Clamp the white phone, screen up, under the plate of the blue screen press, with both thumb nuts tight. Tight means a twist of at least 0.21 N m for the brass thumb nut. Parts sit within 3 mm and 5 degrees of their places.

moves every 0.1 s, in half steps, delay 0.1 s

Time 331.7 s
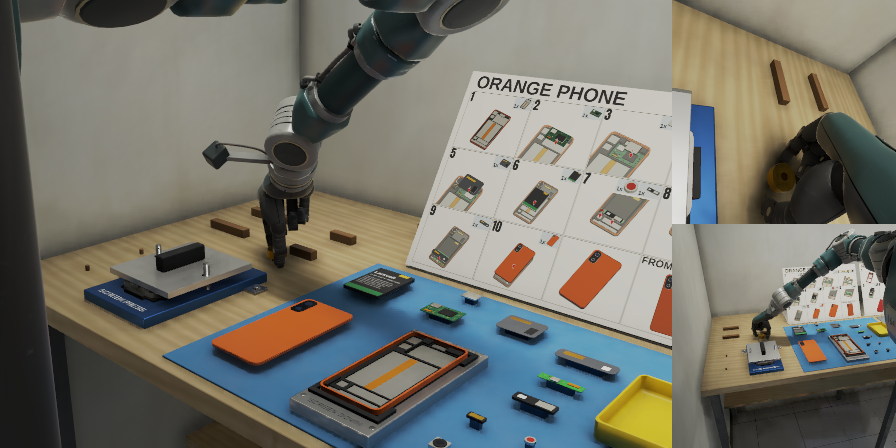C518 R477599517500600500477500597027t515518625i515575626m506544574r490541566l478539559e525499443

hold
R501498498t501500500
hold
hold
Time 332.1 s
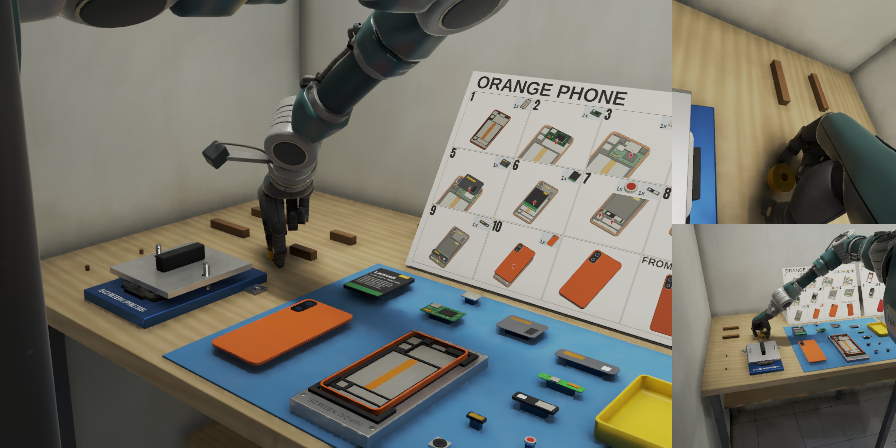C518 R477599517500600500477500597027t515518625i515575626m506544574r490541566l478539559e525499443

hold
R499494497
R499492497
R499492497
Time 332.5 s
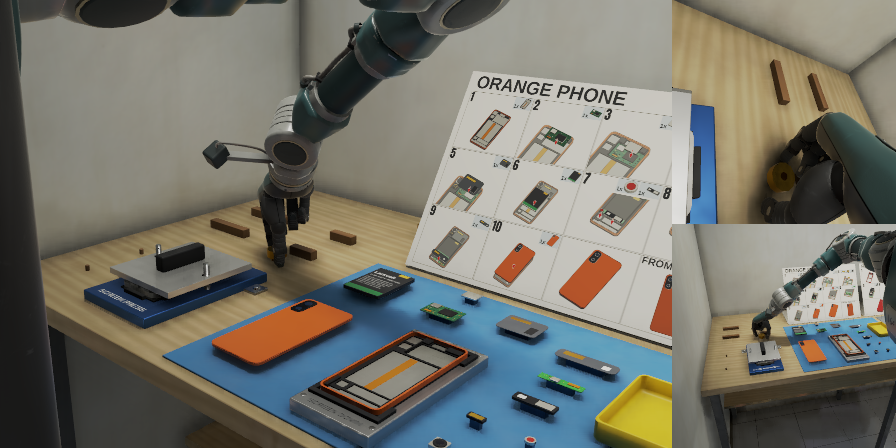C518 R477599517500600500477500597026t515518624i515575626m506544574r490541566l478539559e526499443

hold
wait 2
Rt500505500i500494500
hold
Rt500505500i500494500
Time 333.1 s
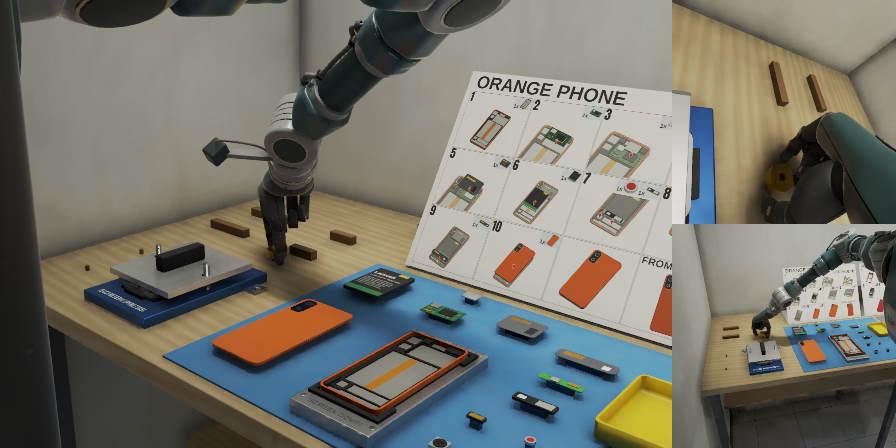C518 R477598517500600500477500597025t515519624i515575626m506544574r490541566l478539559e526499442

Rt500504500i500494500
Rt500504500i500494500
Rt500504500i500493500
Rt499505500i500493500
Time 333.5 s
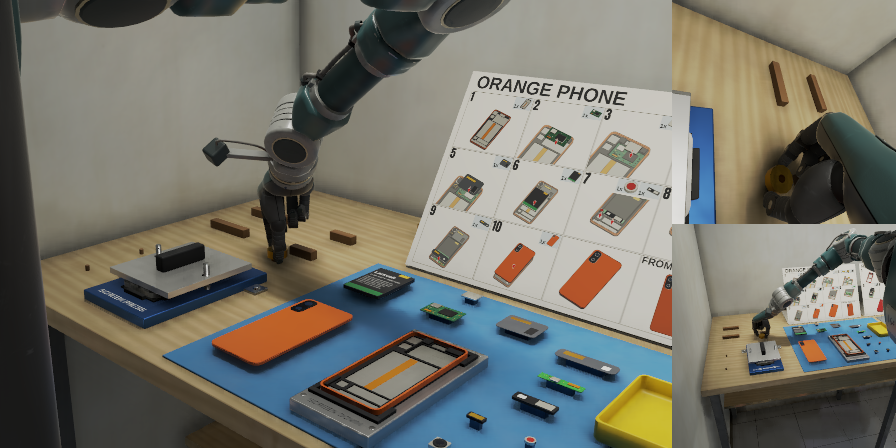C518 R477598517500600500477500597016t515525625i515567626m506544574r490541566l478539559e526499442

Rt500503499i500494498
Rt501510497i502489496m500500498r500500498l501501498
Rt502517495i503483494m500500497r500500497
R499492497t502519495l501500497
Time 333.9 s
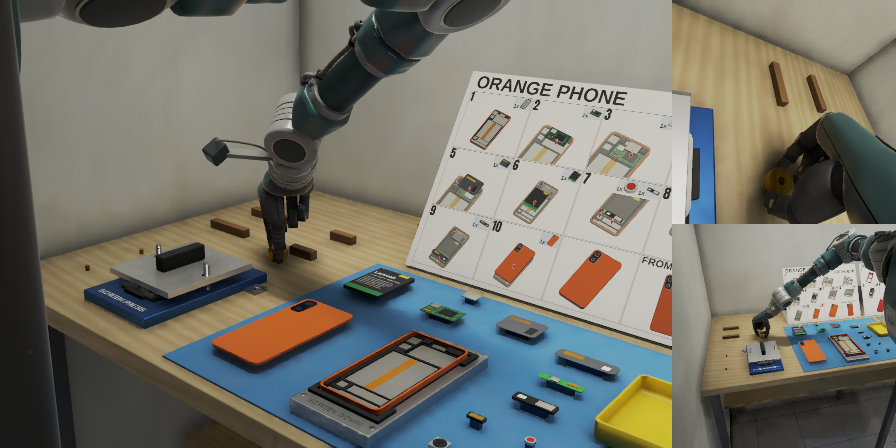C518 R477598517500600500477500597014t515525625i515564625m506544574r490541566l479539559e526499442

R499478497i502484495m500500497r500500497l500500498
R494458493m500500497r500500497l500500498
R485440488500498500500m500500497r500500497l500500498
R466428478500494500500m500500497r500500497l501501498
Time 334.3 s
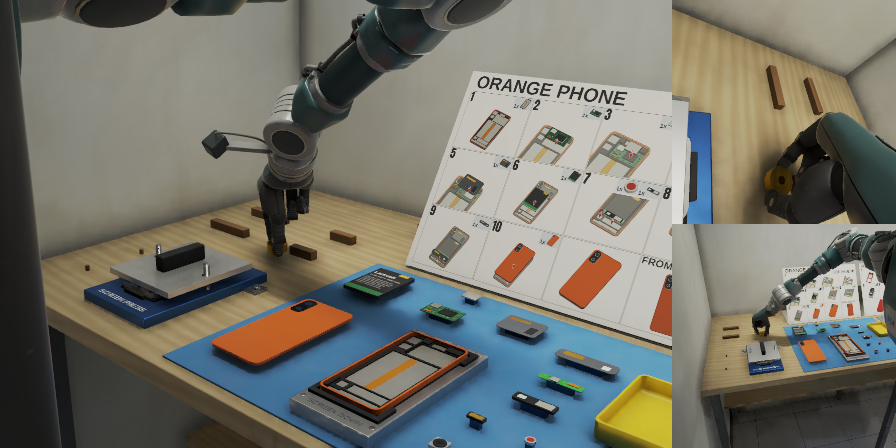C518 R477595517500600500477500597012t515526624i515564625m506544570r490540562l479540556e527498441

R444428467500492500500
R424438459500490500500m500500497r500500497l500501498
R409456453499488497500
R401476450499488497500m500500497r500501497l500500498
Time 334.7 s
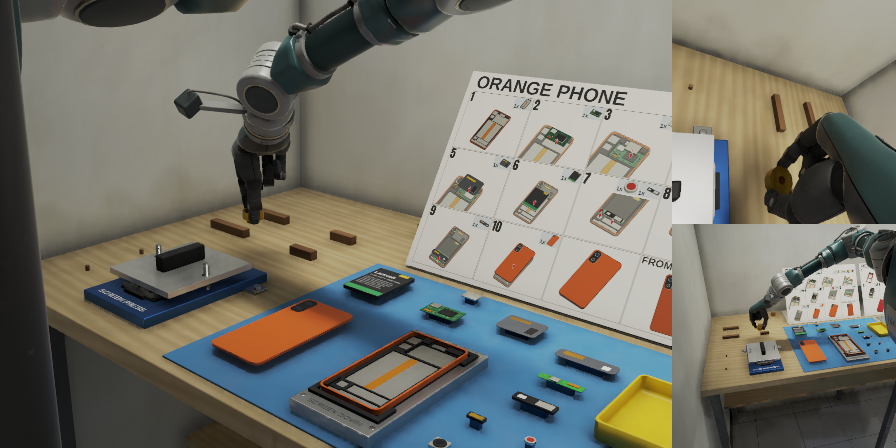C518 R467581512500600500472500596012t515526624i515564625m506544567r490540559l479541554e530495437

R398492447498486499500
R408506451500488500500
R422516458500490500500m500501498r499501499l500501499
R442524468498492499500
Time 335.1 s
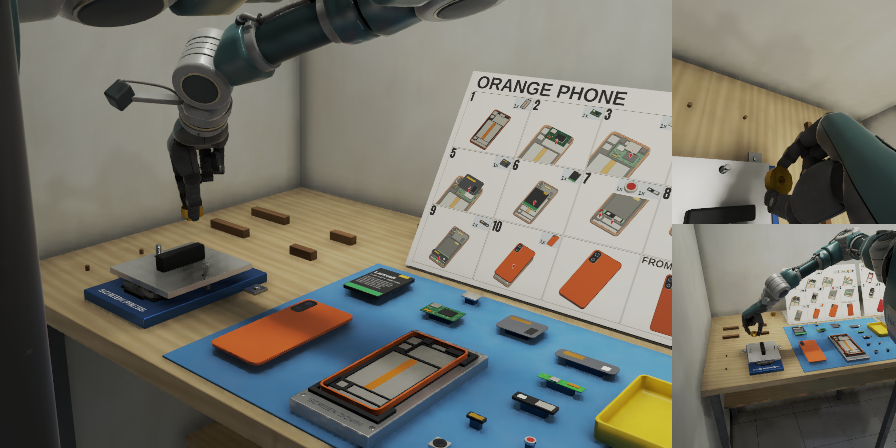C518 R448579502501600500464501593012t515526624i515564625m506544564r491541557l479541552e525498443

R463530479
R480524486500498500500
R492512493
hold
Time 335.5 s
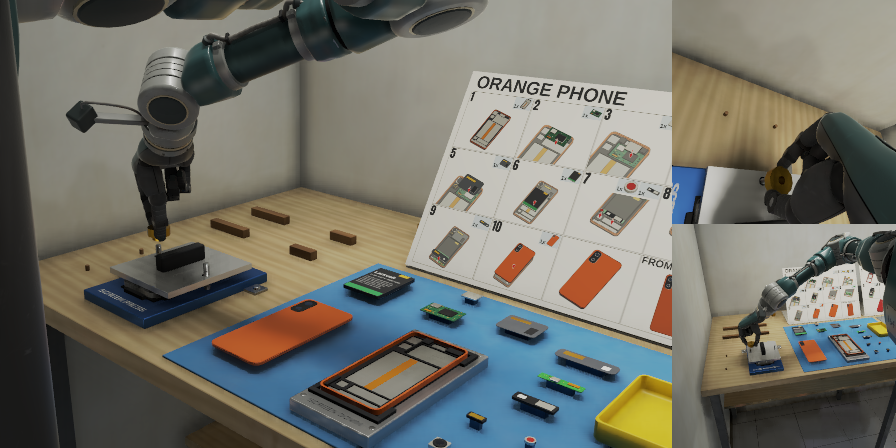C518 R439584497502600499460502592013t515526624i515564625m507545562r490542556l478542551e521501448

hold
hold
R499498502501498503500
R499500504500500504500
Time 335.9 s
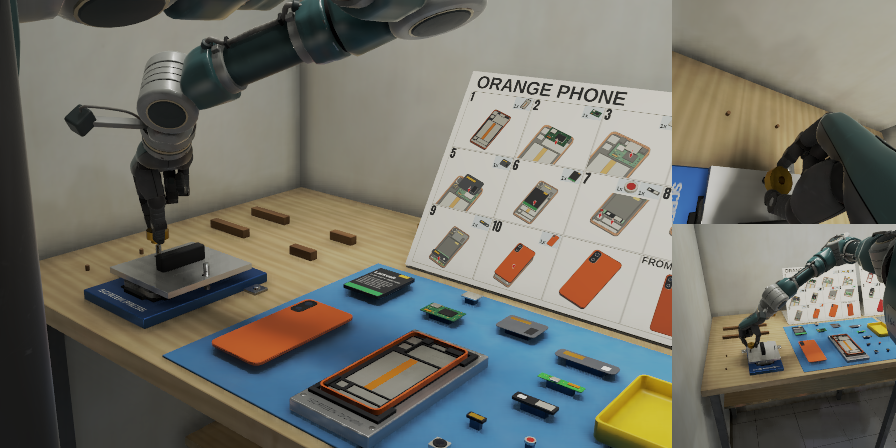C518 R439584497501600499460501592013t515526624i515564625m507545562r490542556l478542551e521502448

R499502504500500504500
R499500504500500504500
hold
R500498500
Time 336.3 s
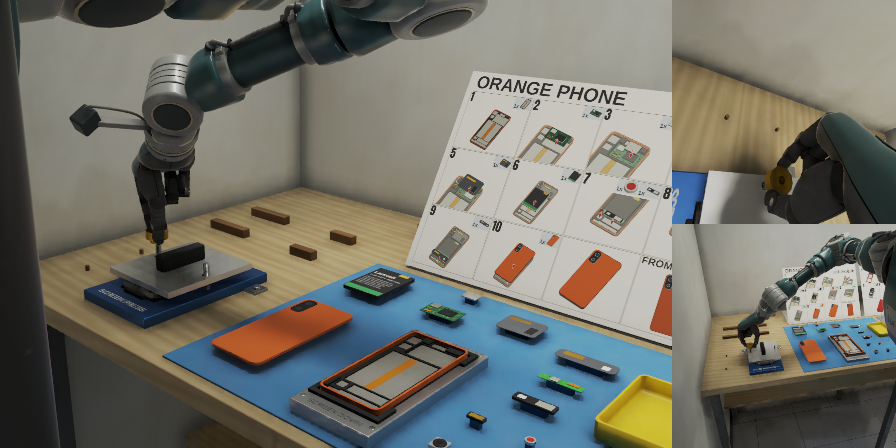C518 R439585498498600499460500592013t515526624i515564625m507545562r490542556l478542551e521502448

hold
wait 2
R500504496
R500508496498500499500
R499510497
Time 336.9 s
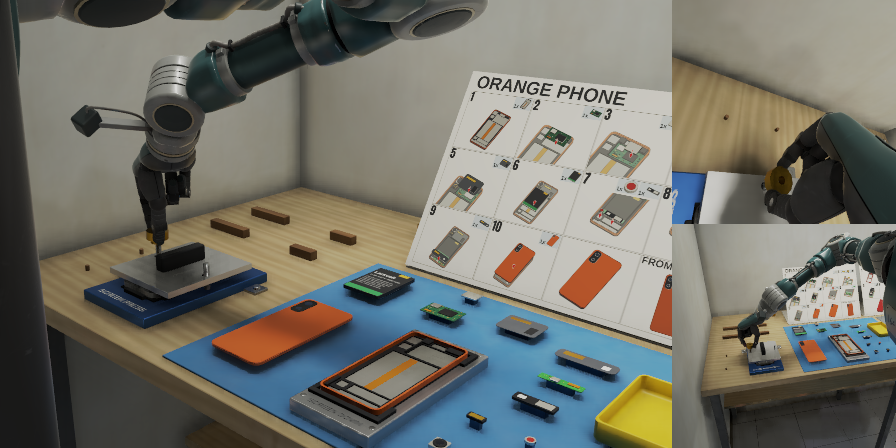C518 R439586498498600499460500592013t515526624i515564625m507545562r490542556l478542551e521502448

R499510497
R499510497
R499510497
R499510497
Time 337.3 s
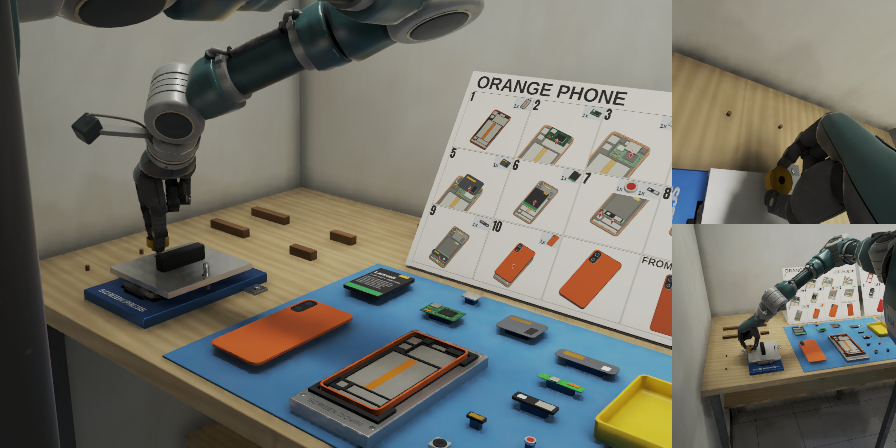C518 R439588498498600498460501592013t515527624i515564625m507545562r490542556l478542551e520502448

R500510496
R498506495
R499498497
hold
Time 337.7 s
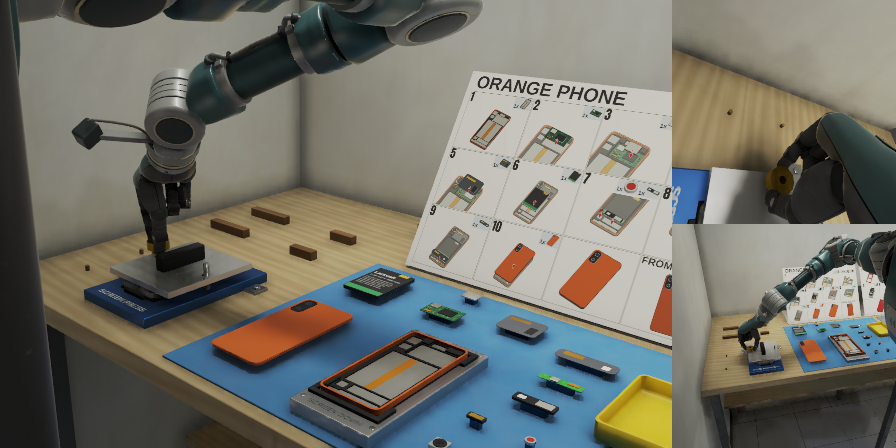C518 R439589498498600498460501592013t514527624i515564625m507545562r490542556l478542551e520503449

hold
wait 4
R500500496500506500500
R500500496500538500500
R497500497500574500500
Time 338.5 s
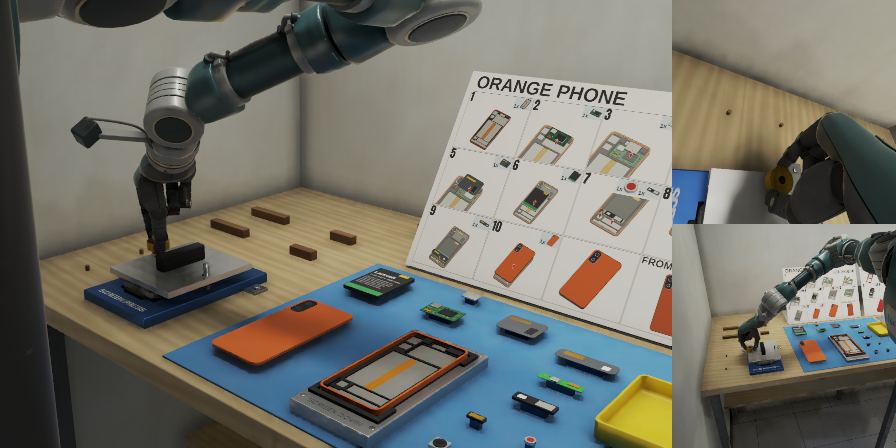C518 R439589498498600498463501593013t514527624i515564625m507545562r490542556l478542551e520503449

R497500497500596500500t504517495r500501500
R498498495500596500500
R498496495498562499500
R498494495498526499500
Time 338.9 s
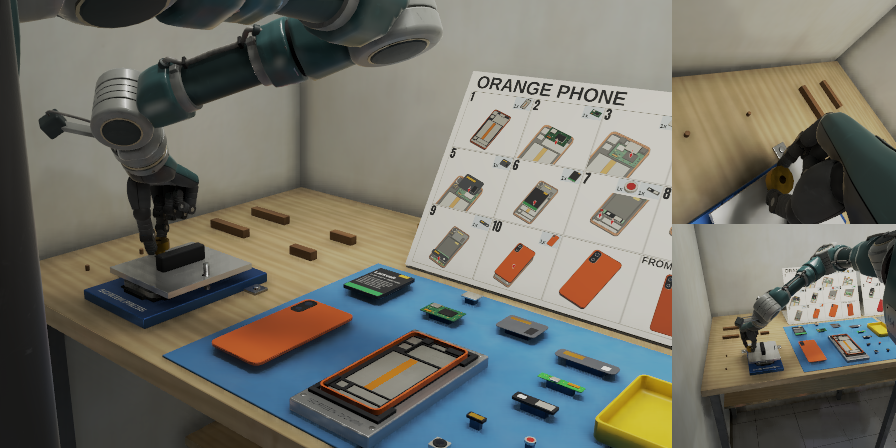C518 R439589498498600499524502597012t514528624i515565626m507545562r490543556l478542551e512509455

hold
R498494495
hold
hold
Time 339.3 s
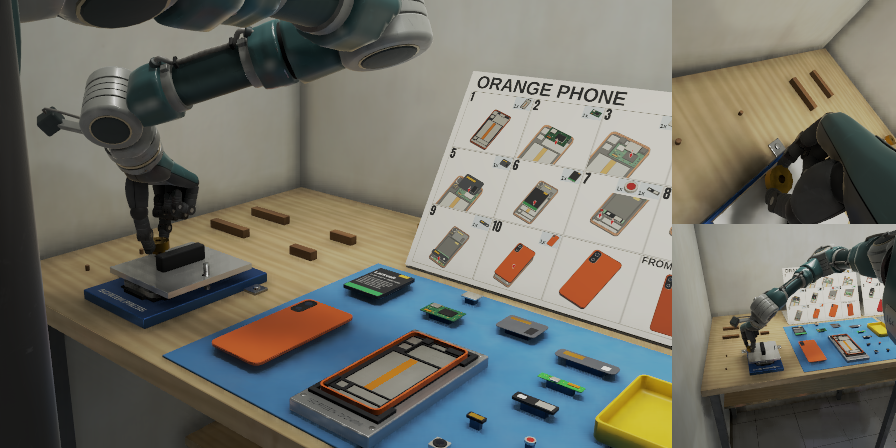C518 R439589498498600498529502596012t515528624i515565626m507545562r490543556l478542551e509511456

R497494492t502508498i501491498
R496496490t500499500i500499500
R494498487500500500500i500501500
R494500483t500497500
R494502478t500497500i501499499
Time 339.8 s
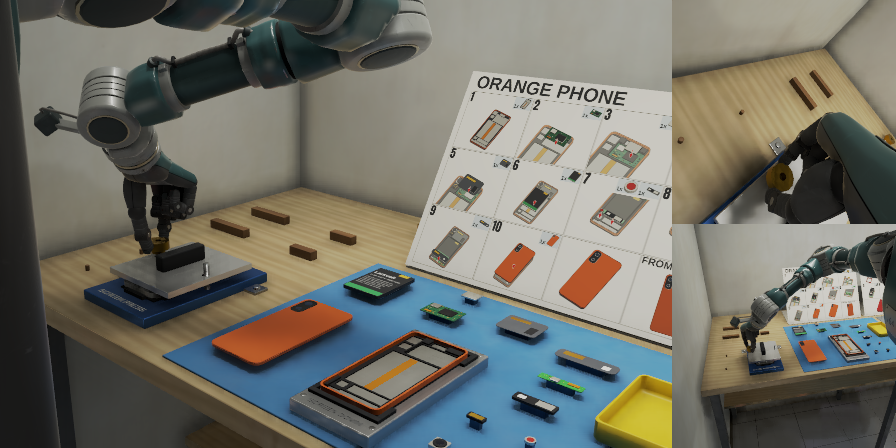C518 R438588497498600499529502596015t515528624i515571627m507545562r490543556l478542551e509511456

R494504476t500496500i501498499
R494504476t500492500i501501498m500499504r500499502l500500502
R493506474t500487500i501504498m500499506r500498506l500499503
R492506471t500483500i501507498m500500507l501498506
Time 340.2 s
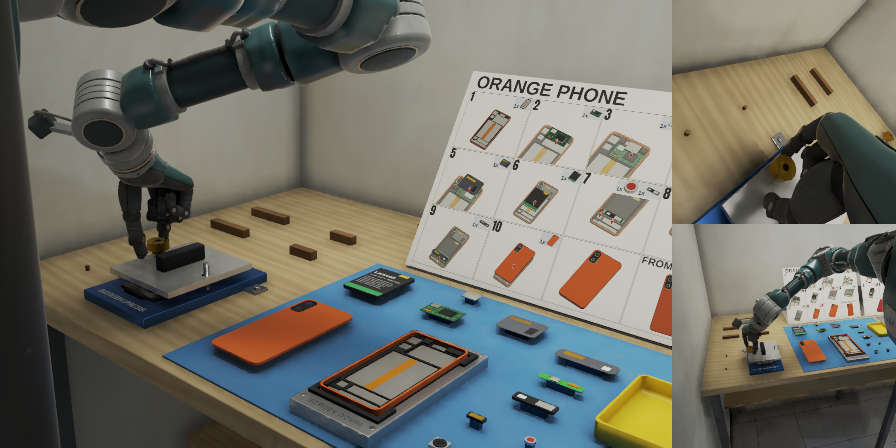C518 R438589494498600499529501596027t515521624i515582626m507544564r490542557l478541552e509511456

R494506472t500481500i500510499m500500506r500499503l501498505
R495506474t500481501i500512500m500500506r500500502l500500503
R498506473t500484500i500514499r500500502l500500502
R509504467t500486499i500512498l500500502
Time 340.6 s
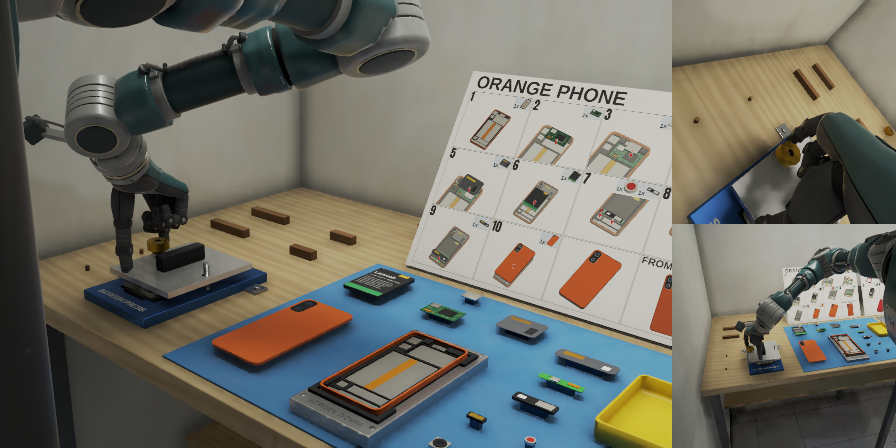C518 R437590490498600499529502596060t515498625i515602624m507544572r490541562l478540557e509512456

R520502461i500507497r500500502e522484489
R515502452i500501499r500500502
R495500448i499496501r500500502
R468500457i500494502
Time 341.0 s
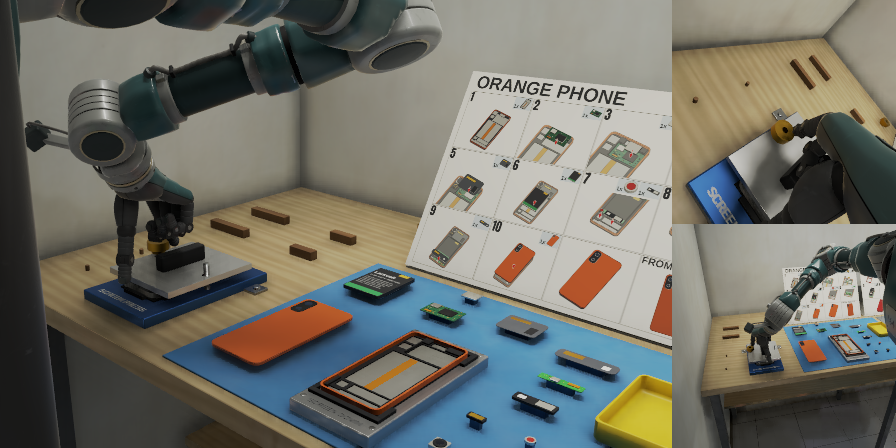C518 R440590483498600499529502596076t515488623i515614620m506544574r490540565l478539559e511511455

R450500474i501495502
R451498504i501499500
R463498528i501501500
R487498544i500502499
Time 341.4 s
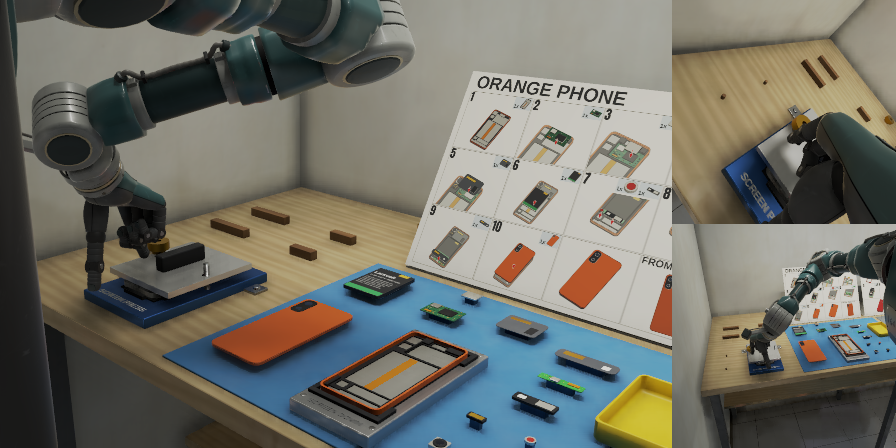C518 R431590480499600498529502596071t515488623i515603625m506544574r490540566l478539559e505515458

R508500544
R529498531
R541498512i500501500
R547500491
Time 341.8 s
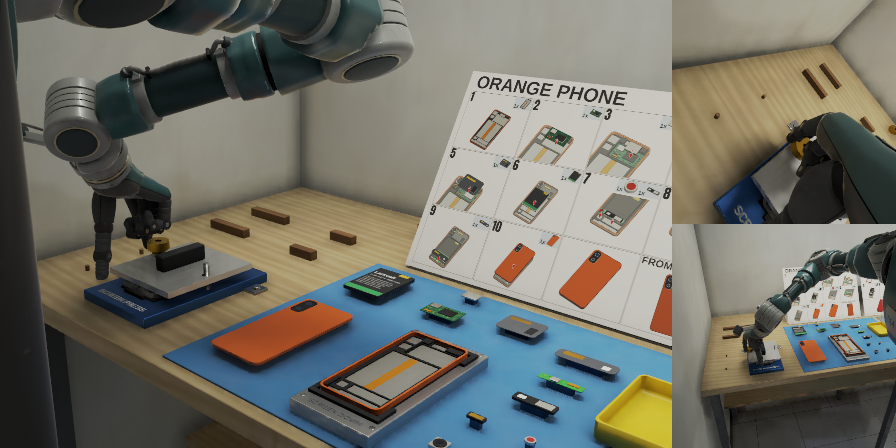C518 R433590488498600498528502596071t515488623i518604624m506544574r490540566l478539559e505514458

R544500470
R524500451
R495500442i496492503
R466500454i498491503
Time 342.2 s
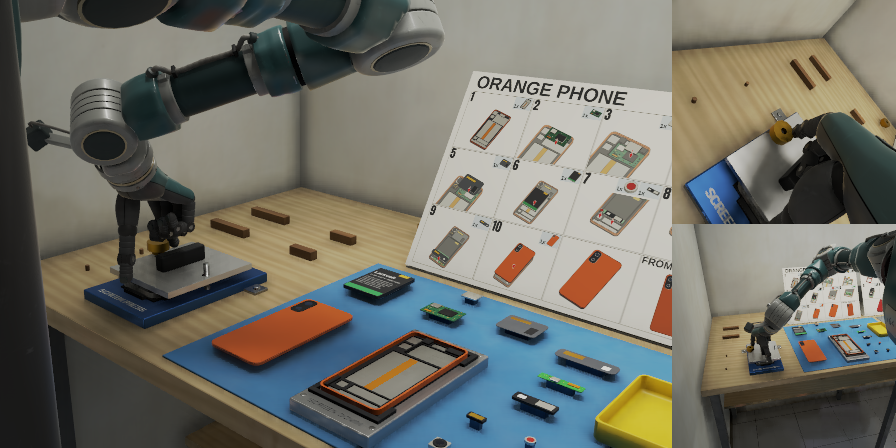C518 R440590483498600499529502596075t515488623i515611622m506544574r490540566l478539559e512511454

R451500476i499494502e463518522
R453500505i501500500e463510524
R464498526e471504519
R486498540i501503499e489502506
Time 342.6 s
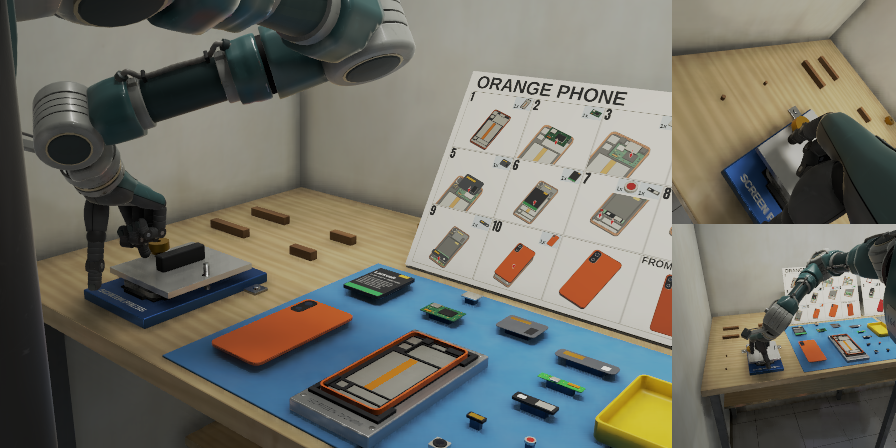C518 R431590480499600498528502596071t515488623i514604624m506544574r490540566l478539559e505514458

R509500542e505494498
R529500531
R544498515
R547498491
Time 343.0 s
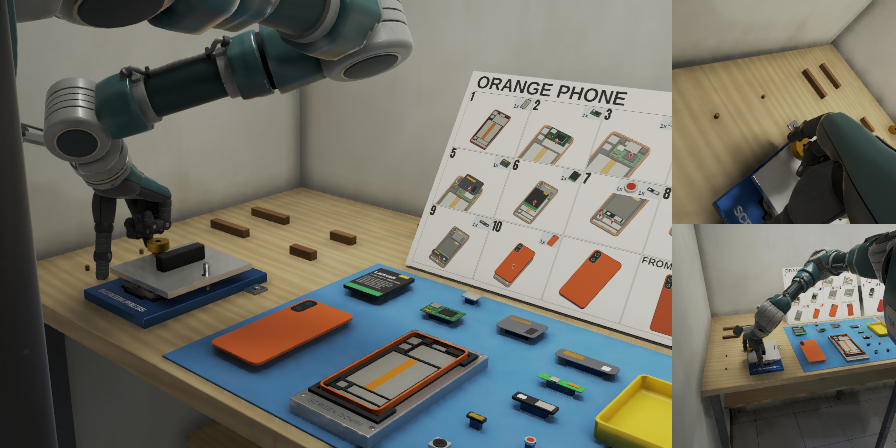C518 R433590488498600498528502596072t515488623i517605624m506544574r490540566l478539559e505513458

R543500472
R527500470
Ri497493502
R498500493i499493502
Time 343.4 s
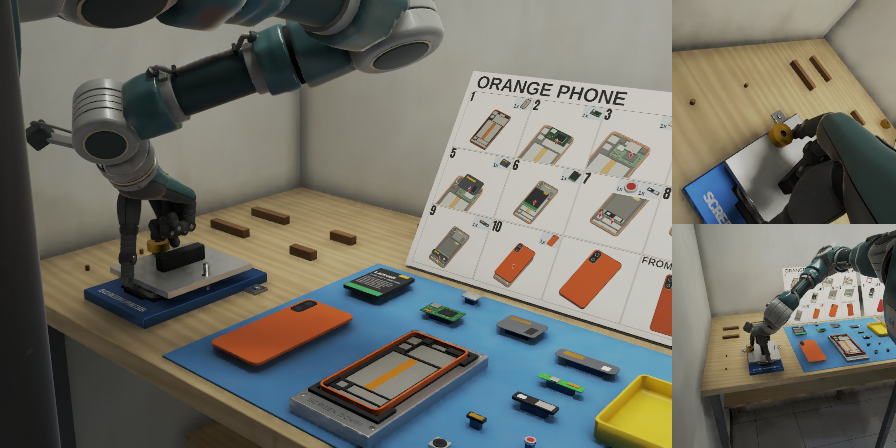C518 R440590485498600498528502596074t515488623i515609622m506544574r490540566l478539559e512510455

Ri499495502
Ri500497501
Ri501497501
Ri502497501
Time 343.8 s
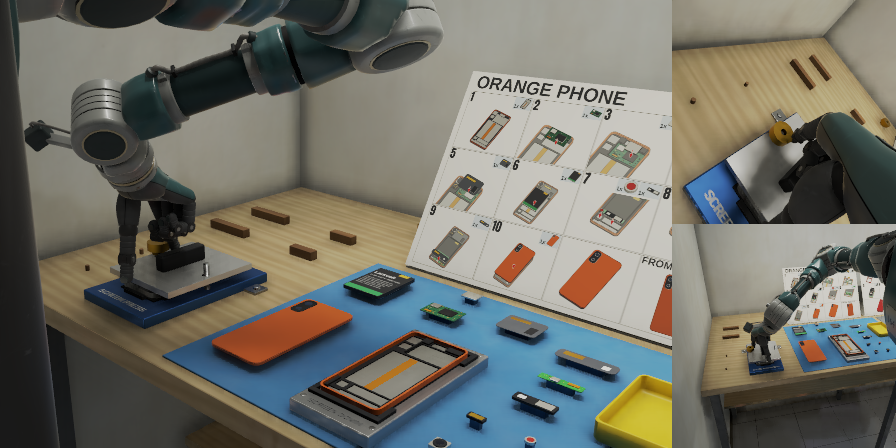C518 R440590485498600498529502596071t515488623i513604624m506544574r490540566l478539559e511511455

Ri503499500
Ri503501500
R495500491i503503499
R489500474
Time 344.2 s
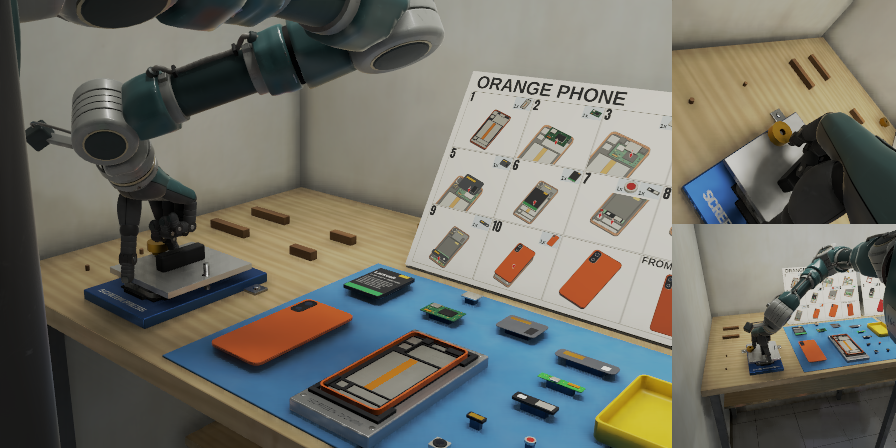C518 R440590485498600498529502596070t515488623i514601625m506544574r490540566l478539559e511511454

R480498458i503504499
R464498460i503504499
R455498478i502505498
R455498506i499503499
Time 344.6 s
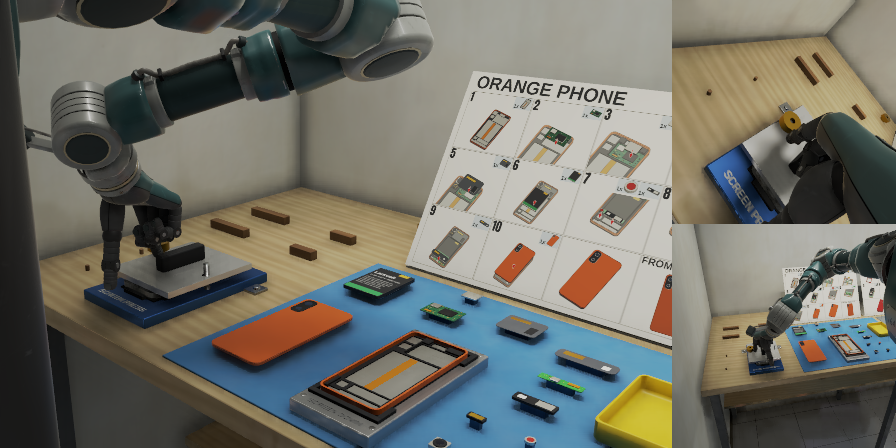C518 R435590478498600498529502596071t515488623i517603625m506544574r490540566l478539559e509513456

R467498530
R489498545
R509498542
R531498530
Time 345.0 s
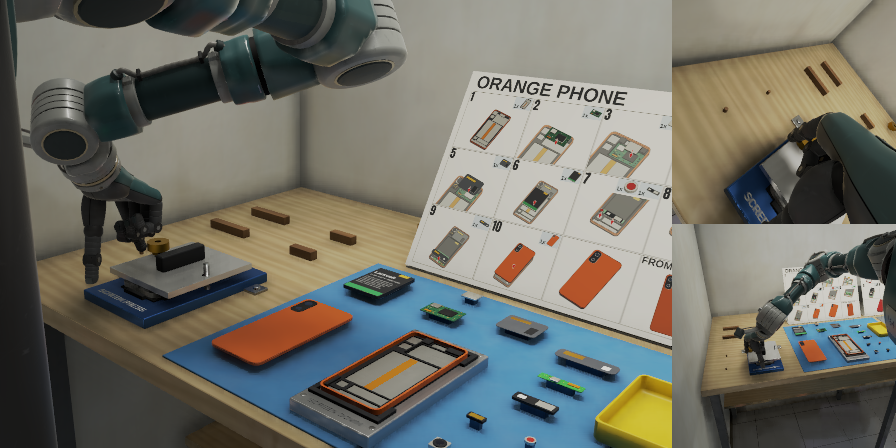C518 R430590485499600498529502596072t515488623i516605624m506544574r490540566l478539559e503515459

R543500511
R546500488
R541500467
R520500450e514490491
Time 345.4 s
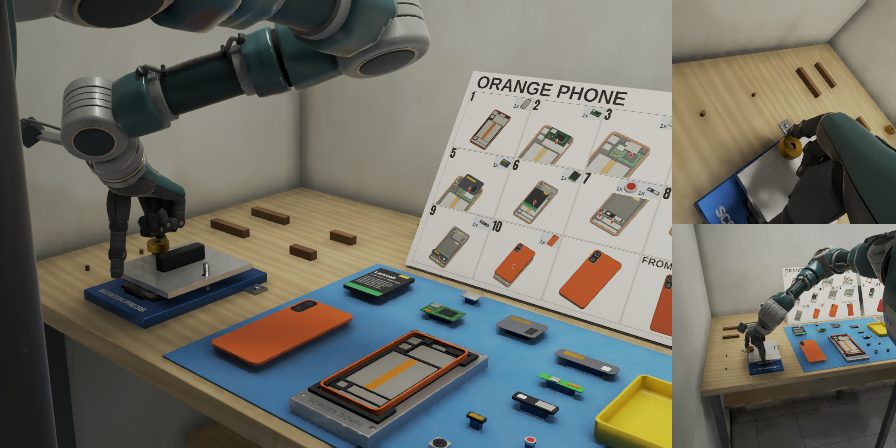C518 R437590487498600499528502596075t515488623i519611622m506544574r490540566l478539559e509512456

R492502443i496492503e494500504
R464500456i498491503
R451500478i499494502
R455500506i501500500
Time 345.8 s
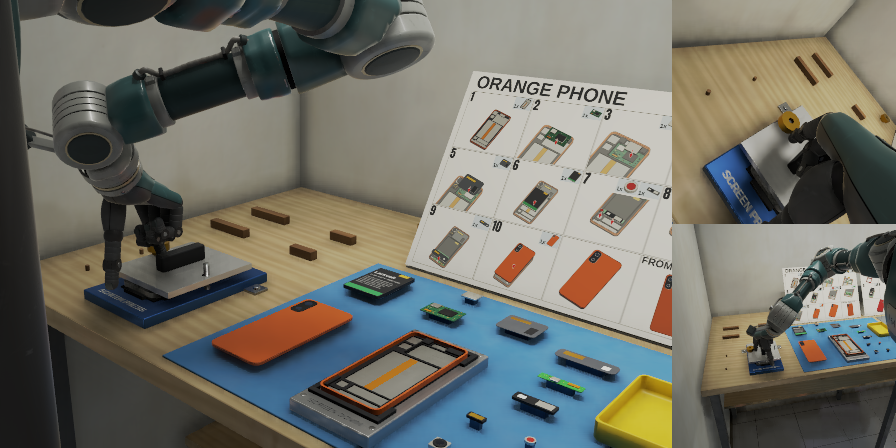C518 R436590478498600498528502596071t515488623i514603624m506544574r490540566l478539559e509512456

R467498530i501502499
R489498543i501503499
R509498542
R529500529i501501500
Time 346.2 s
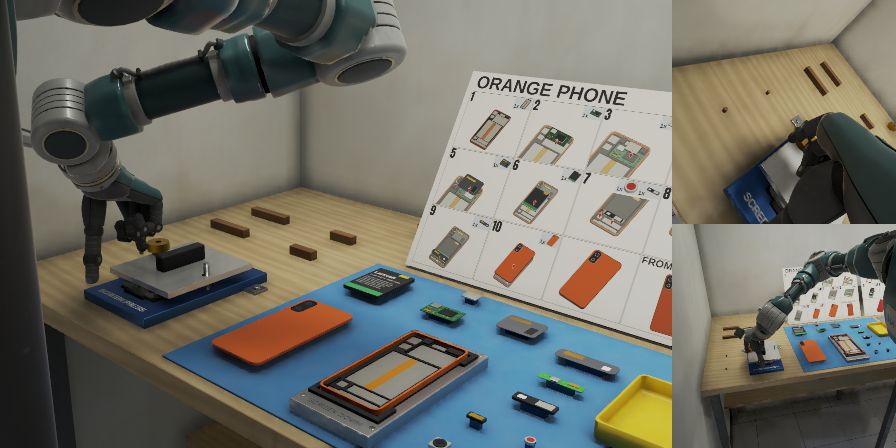C518 R430590485499600498528502596071t515488623i515604624m506544574r490540566l478539559e503515459

R545500511
R548500487i499501499
R541500467i497500500
R517500451
